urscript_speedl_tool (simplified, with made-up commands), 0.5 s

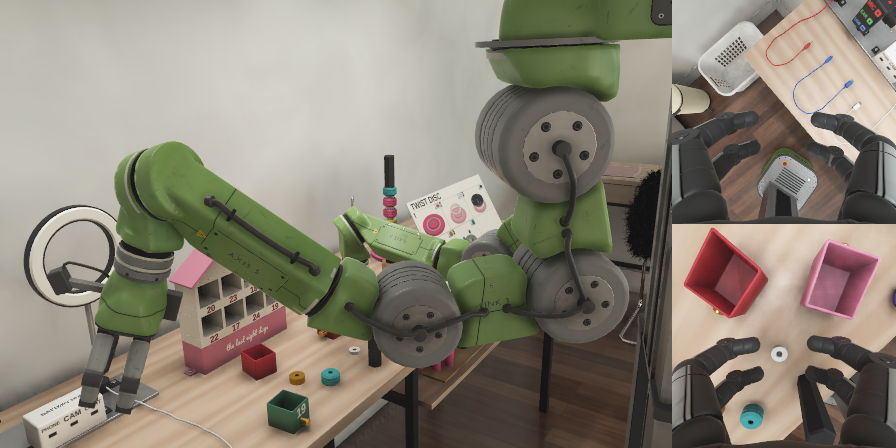R 22 624 1219, 0 99 10, 100 0 0, 46, tips 18 -31 130, 18 31 131, -18 31 130, -18 -31 131. L -272 366 584, -34 94 -6, -18 0 98, 52, tips 18 34 133, 18 -33 133, -18 -34 133, -18 34 133. Base. Camera 674, -1 29 96, 100 4 0

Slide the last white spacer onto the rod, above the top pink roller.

right: speedl(in_tool([-0.004, -0.006, 0.022, 0.00, 0.00, 0.00]), a=5)
right: rq_move(182)
right: set_thumb([0.000, 0.009, 0.000])
right: set_index([0.000, -0.011, 0.000])
right: set_middle([0.000, -0.010, 0.001])
right: set_ring([0.000, 0.010, 0.001])
left: speedl(in_tool([0.000, 0.000, 0.000, 0.00, 0.00, 0.00]), a=5)
left: rq_move(150)
left: set_thumb([0.000, 0.000, 0.000])
left: set_index([0.000, 0.000, 0.000])
left: set_middle([0.000, 0.000, 0.000])
left: set_ring([0.000, 0.000, 0.000])
set_base([0.000, 0.000, 0.000])
